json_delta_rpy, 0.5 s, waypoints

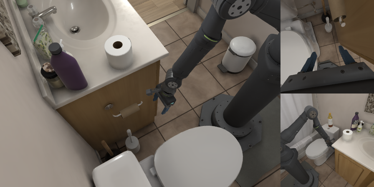R 510 278 616, 20 18 -96, 70 -71 1, 75. Camera 431 740 1612, 17 -44 -88, -96 -28 -4

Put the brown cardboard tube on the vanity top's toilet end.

{"arm": {"position": {"x": 101.0, "y": 25.7, "z": 15.8}, "rotation": {"roll": 3.5, "pitch": -18.7, "yaw": 1.4}}}
